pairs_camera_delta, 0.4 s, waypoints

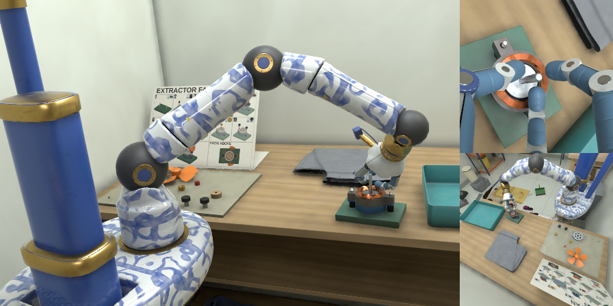R 356 63 1240, -5 46 89, 97 -18 15, 23, tips 0 -21 146, 16 9 146, -16 10 146. Base. Camera 595, -10 -94 -32

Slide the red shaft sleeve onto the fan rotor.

position x=-10 y=-31 z=-7 grip=+2 thumb thumb_x=+0 thumb_y=+0 thumb_z=+0 index index_x=+1 index_y=+1 index_z=+0 middle middle_x=-1 middle_y=+1 middle_z=+0 | base forward=+0 left=+0 turn_left=+0.0
